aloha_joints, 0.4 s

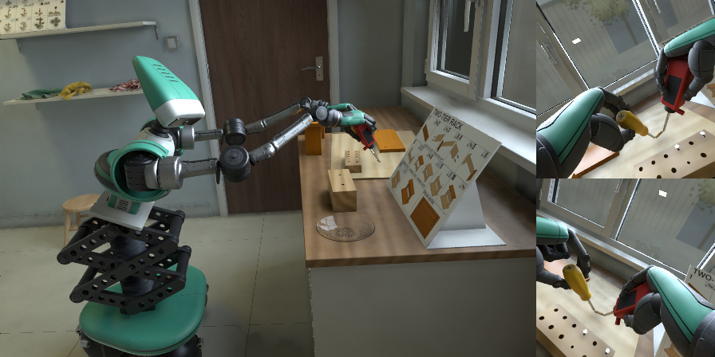R joints 114 6 -49 41 40 -44 30, 907 -36 893, 47 31 -83, 86 2 50, 26, tips -4 25 121, 21 58 122, 5 74 125, -13 77 121, -28 70 109. L joints 111 8 -34 36 62 -39 -12, 913 73 890, 49 -40 -78, -76 25 -60, 16, tips 14 -30 123, 25 -64 126, 6 -59 124, -10 -43 56, -22 -42 50. Torso joints 24. Base. Camera 478 -1428 1291, 5 93 -36, 99 -8 -9
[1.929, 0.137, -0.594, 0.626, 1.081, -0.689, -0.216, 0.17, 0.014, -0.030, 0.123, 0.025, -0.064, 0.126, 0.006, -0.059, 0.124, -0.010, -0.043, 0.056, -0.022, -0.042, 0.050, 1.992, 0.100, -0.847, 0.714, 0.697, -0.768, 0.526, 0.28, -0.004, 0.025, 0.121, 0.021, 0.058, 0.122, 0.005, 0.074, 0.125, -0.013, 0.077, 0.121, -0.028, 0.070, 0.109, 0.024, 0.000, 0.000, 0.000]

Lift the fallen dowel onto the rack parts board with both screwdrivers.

[1.929, 0.127, -0.585, 0.602, 1.097, -0.676, -0.245, 0.01, 0.022, -0.074, 0.099, 0.019, -0.030, 0.107, 0.006, -0.045, 0.118, -0.011, -0.043, 0.056, -0.022, -0.041, 0.051, 1.977, 0.106, -0.846, 0.727, 0.694, -0.761, 0.530, 0.12, 0.009, 0.069, 0.103, 0.020, 0.052, 0.120, 0.005, 0.052, 0.116, -0.013, 0.070, 0.120, -0.022, 0.069, 0.108, 0.024, 0.000, 0.000, 0.000]
